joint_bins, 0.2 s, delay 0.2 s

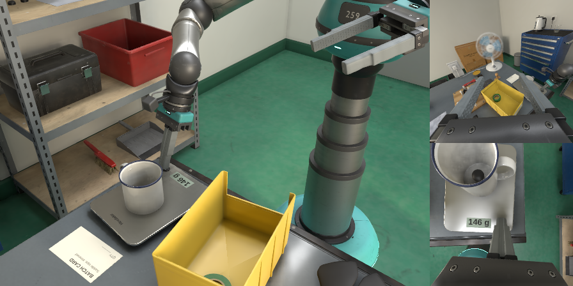R joints 44 50 -61 99 -134 74 52, 461 -231 40, 33 -4 -94, -12 -99 0, 0. L joints 26 40 0 143 -124 75 15, 425 121 388, 80 -53 -29, -56 -83 -3, 80. Torso joints 245. Camera 950 348 611, -62 -54 -57, -65 76 -1

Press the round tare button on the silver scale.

128 128 128 128 128 128 128 1 128 128 128 128 128 128 128 255 128
